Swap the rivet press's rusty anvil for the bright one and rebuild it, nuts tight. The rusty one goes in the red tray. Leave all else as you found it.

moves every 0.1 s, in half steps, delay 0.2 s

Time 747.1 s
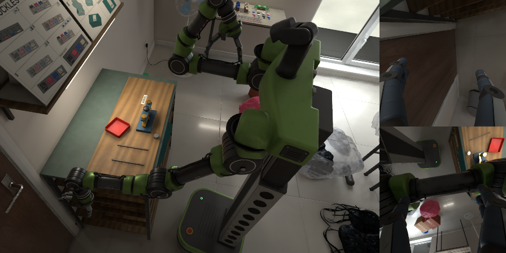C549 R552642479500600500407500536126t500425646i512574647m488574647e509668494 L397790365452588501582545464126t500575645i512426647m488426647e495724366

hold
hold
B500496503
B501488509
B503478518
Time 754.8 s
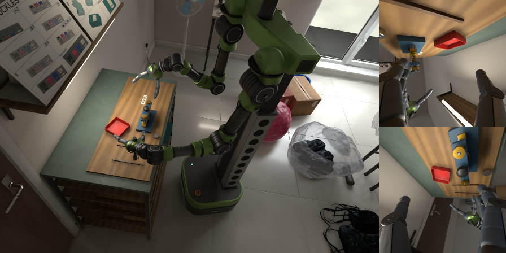C549 R462735517455582465587531461126t500425646i512574647m488574647e567747552 L449763454469545584405481475126t500575645i512426647m488426647e566745437

R504530501540488449500 L527510554469536478500
R504524501532490459500 L523508540474528483500
R504516501522494469500 L516504529481520488500
R506508501513496483500 L510500516
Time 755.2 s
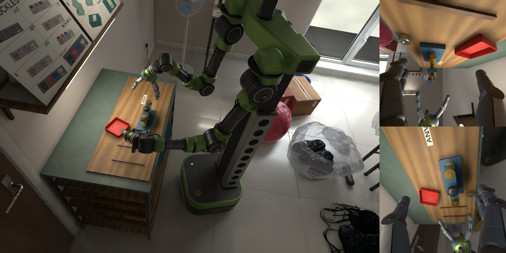C549 R463743518486598490596511474126t500425646i512574647m488574647e549745545 L455766464499564577400494503126t500575645i512426647m488426647e557742438

hold
L505500503
hold
hold
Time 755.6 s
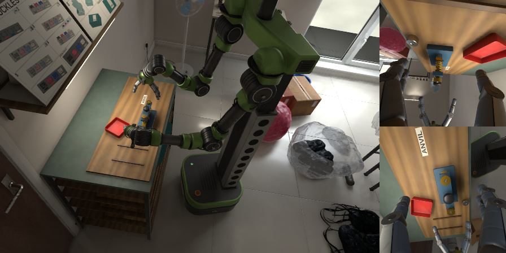C549 R463745518500600499597500477126t500425646i512574647m488574647e543743541 L457767467509569571401500512126t500575645i512426647m488426647e554741439

hold
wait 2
L504496499
hold
hold
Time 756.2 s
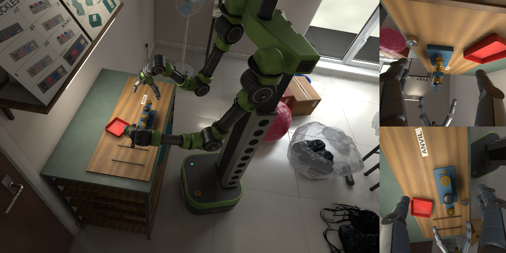C549 R463745518500600500597500478126t500425646i512574647m488574647e543743541 L457767467509570571401500512126t500575645i512426647m488426647e554741439

hold
L502500502
hold
hold
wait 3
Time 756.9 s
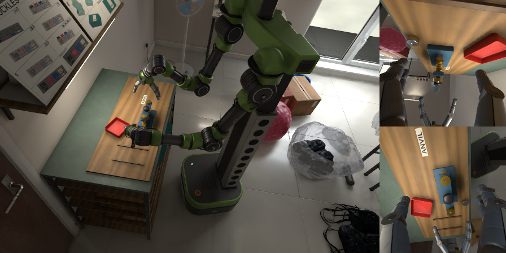C549 R463745518500600500597500478126t500425646i512574647m488574647e543743541 L457767467509570571401500512126t500575645i512426647m488426647e554741439

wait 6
R505504503500510500500t500508500i500492500m500492500 L504508509t500495500i500505500m500505500
R507512505500522500500t500512500i500488500m500488500 L506518521
R509518506500532500500t500511500i500489500m500489500 L510538539500502500500t500495500i500505500m500505500
R510520508500538500500t500510499i500490499m500490499 L513552552t500496500i500504500m500504500
R508522509502542500500t500511500i500489500m500489500 L517564564t500495500i500505500m500505500
R508524507502544500500t500511500i500489500m500489500 L518568568500502500500t500496500i500504500m500504500
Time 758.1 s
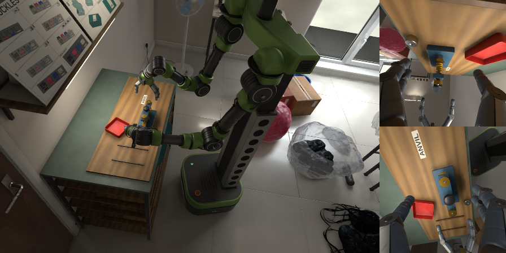C549 R464747518500600500595500468109t500436646i512562647m488562647e544743541 L458770470509570571401500513122t500570646i512431647m488431647e556742440

R508524507502544500500t500512500i500488500m500488500 L518568566t500496500i500504500m500504500
R507524505500542500500t500511500i500489500m500489500 L517560560t500496500i500504500m500504500
R508524507500542500500t500511500i500489500m500489500 L514548546t500496500i500504500m500504500
R507526505500540500500t500511500i500488500m500488500 L511534534t500496500i500504500m500504500
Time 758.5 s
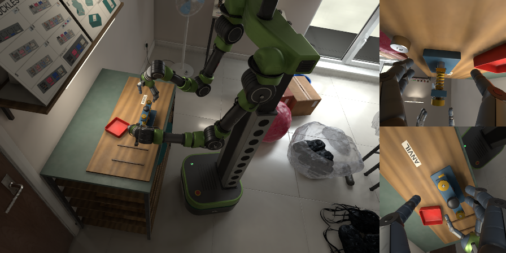C549 R465751520500600500584500446083t500449646i512549647m488549647e545743541 L460781481511569571401500514111t500565646i512437647m488437647e559743443

R507538505500530500500t500512500i500488500m500488500 L508518521t500496500i500504500m500504500
R507548505500518500500t500512500i500488500m500488500 Lt500496500i500504500m500504500
R507552505t500512500i500488500m500488500 Lt500496500i500504500m500504500
R505542503500504500500t500513500i500487500m500487500 Lt500496500i500504500m500504500
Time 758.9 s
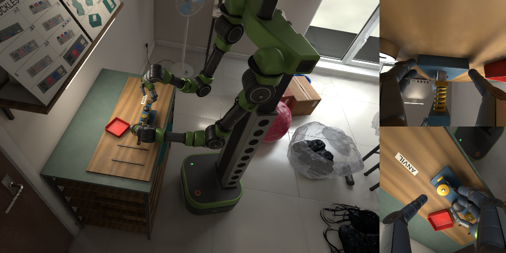C549 R466756520500600500570500428056t500463646i512536647m488536647e545743541 L462788487511569571401500514101t500559646i512442647m488442647e560743444

R502526502t500513500i500487500m500487500 Lt500496500i500504500m500504500
Rt500503499i500498499m500498499 Lt500496500i500504500m500504500
R502504500t500508497i500494498m500494498 Lt500496500i500504500m500504500
Rt500514494i500490496m500489496 Lt500501500i500504500m500504500
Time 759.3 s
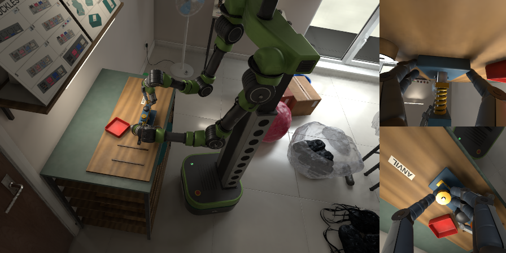C549 R466763521500600500567500426026t500478646i512521647m488521647e548744542 L462788488510569571401500514092t500555646i512446647m488446647e560743444

Rt500519492i500486495m500485495 Li500499500m500505500
R502500500500494500500 Lm500505500
R502498500500470500500 Lm500500499
R502498498500438500500 Lt500494500i500505500m500504500
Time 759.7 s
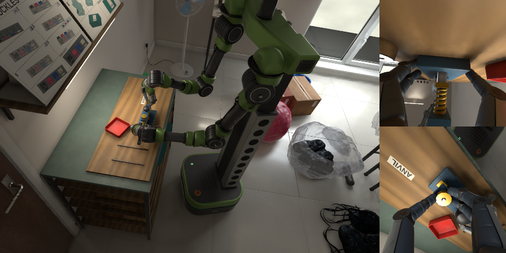C549 R466764521500600500567500425020t500481644i512517646m488519646e549744543 L462788488510569571401500514088t500554646i512448647m488451647e560743444

R502498498500406500500
R503498495500388500500 Lt500494500i500506500
R503498495498388502500 Lt500493500i500507500m500506500
R503498495498402502500 Lt500492500i500508500m500507500
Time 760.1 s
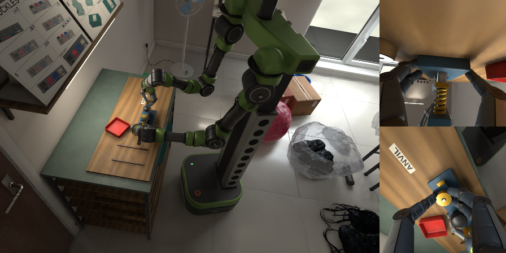C549 R466764521501600500585499447020t500481644i512517645m488519646e552745545 L462788488510569571401500514085t500552646i512448647m488452646e560743444

R505498495498434502500 Lt500491500i500510500m500507500
Lt500490500i500511500m500507500
Lt500488500i500513500
hold
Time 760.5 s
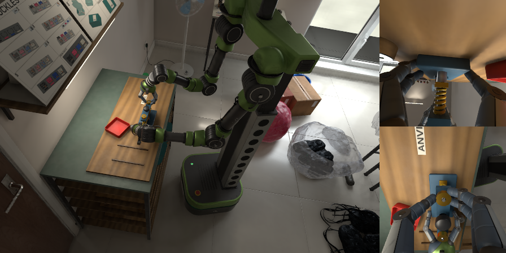C549 R466764521501600500600499501020t500481644i512517645m488518646e556746548 L462788488511569571401501514083t500551645i512449647m488455646e560743444

R505498497500498500500 Lt500486500i500514500m500507500
hold
Lt500485500i500516500m500509500
Rt500509497i500494498m500493498 Lt500484500m500510500
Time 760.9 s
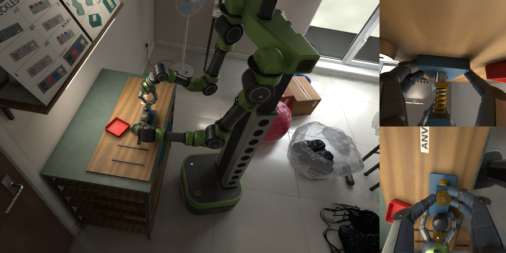C549 R466764521500600500600500506020t500481644i512517645m488518646e557746548 L462788488511569571401501514082t500551645i512449647m488456646e560743444

R505500497t500499500i500499500m500499500 Lt500483499i500517499
Rt500499500i500502500m500502500 Lt500482499i500518499m500511500
Rt500498500i500503500m500503500 Lt500481498m500512499
R507498496500504500500t500498500i500504500m500504500 Lt500479498i500519499
R516498497500510500500t500493500i500509500m500509500
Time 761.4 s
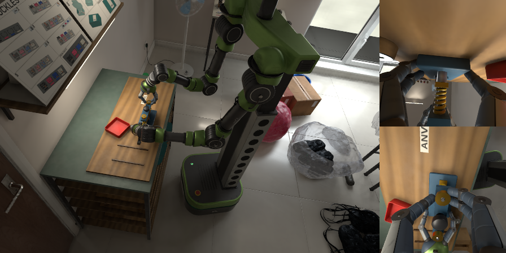C549 R466764521500600500600500507024t500478645i512518646m488519646e557746548 L462788488511569571401501514081t500551645i512449647m488456646e560743444

R524496497500518500500t500482500i500517501m500517501 Lt500478499i500520499m500514499
R530496498500524500500t500471499i500524501m500523500 Lt500477498i500521499m500515499
R534498497500526500500t500468499i500528501m500527500 L504502499
R536498497500524500500t500473500i500529500m500528500 L502504500t500475498i500523499m500516499
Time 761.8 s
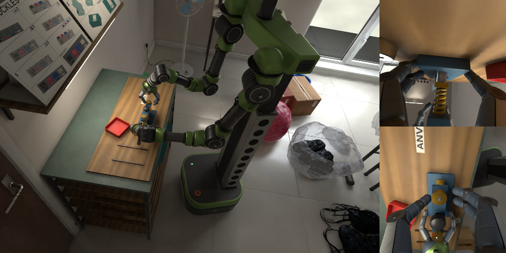C549 R469764520500600500600500500049t500465645i512530646m488531647e558747548 L462788488511569571401501514081t500551645i512449647m488456646e560743444

R530498496500518500500t500486501 L502506500
R524498497 Lt500473497i500524498m500518498
R516500499
R508500498500502500500 Lt500471497i500525498m500519498
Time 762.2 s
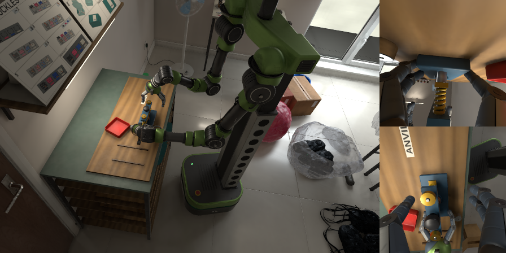C549 R474764519500600500599500487109t500435645i512561647m488561647e561747549 L462788488511569571401501514081t500550645i512450647m488456646e560743444

Li500526498m500520498
Lt500470497i500527498m500521498
Lt500469496i500528498m500522498
hold
R502498498 Lt500467495i500529497m500523497
R510498488
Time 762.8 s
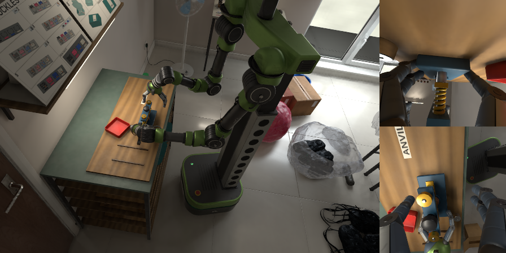C549 R475764519500600500599500486111t500435646i512563647m488563647e562747550 L462788488511569571401501514081t500550645i512449647m488456646e559743444

R521498473 Lt500465495i500531497m500525497
R535498464
R546498464 Lt500464494i500532496m500526496
R555498480t500501500
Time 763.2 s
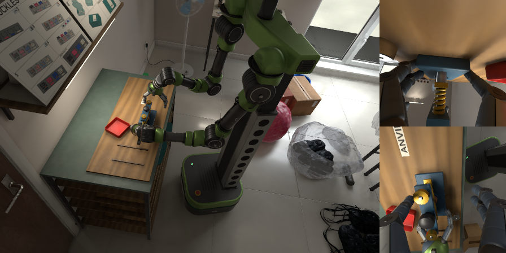C549 R477764517500600500599500486111t500435646i512563647m488563647e563747549 L462788488511569571401502514080t500550645i512449647m488456646e559743444

R560498504t500504501 Lt500462493i500534496m500528496
R550498533t500506501
R532500555t500506501 Lt500461492i500535495m500529495
R499502566t500504500 L504506497t500460492i500536495m500530495
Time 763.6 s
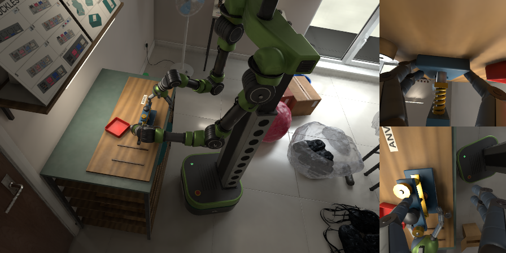C549 R485763513500600500599500488114t500432645i512563647m488563647e567747551 L462788488511569572401502514080t500550645i512449647m488456646e559743444

R471502555 Lt500459491
R450500527t500498500
R444498497t500495499 Lt500457490i500538494m500532494
R454498467t500493499
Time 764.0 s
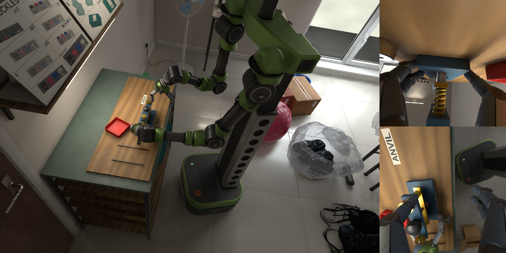C549 R485763523500600500599500487104t500442646i512563647m488563647e572747554 L462788488511569571401502514080t500550645i512449646m488456646e559743444

R472498445t500492499
R503498436t500495499
R532496446
R554498473
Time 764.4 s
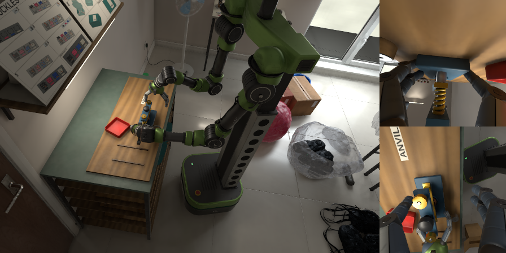C549 R478763518500600500599500485114t500432645i512563647m488563647e564747550 L462788488512569571401502515080t500549645i512449646m488455646e559743444

R562498501t500505502
R551498530t500507502
R532500555t500509503
R502502567t500507502
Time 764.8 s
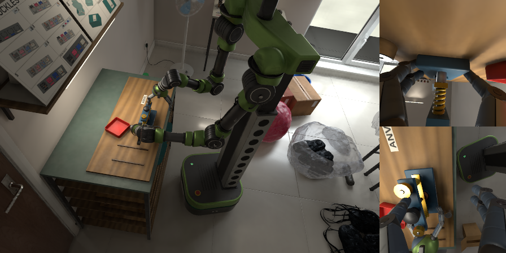C549 R485763513500600499599500488116t500430644i512563647m488563647e567747551 L462788488512569572401502514080t500549645i512449646m488455646e559743444

R471504559t500501500
R451500529t500498499
R444498495t500495499
R456498466t500493498 L504506499499500504500
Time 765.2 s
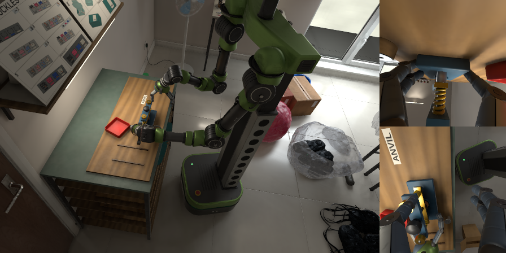C549 R485763523500600500599500487104t500442647i512563647m488563647e571747554 L462788488512569571401502514080t500549645i512449646m488455646e559743444

R474498444t500492498
R505498438t500495499
R532496446
R554498473t500502501
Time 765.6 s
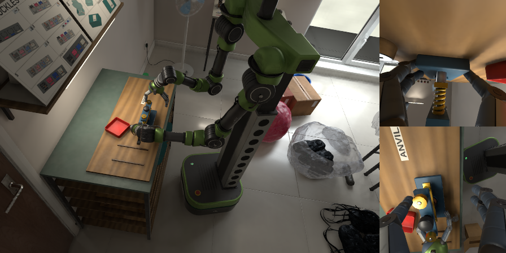C549 R478763518501600500599499485114t500432644i512563647m488563647e564747550 L462788488512569571401502515080t500549645i512449646m488455646e559743444

R561498500t500505501
R551498530t500508502
R534498554t500509502
R502500567t500507502
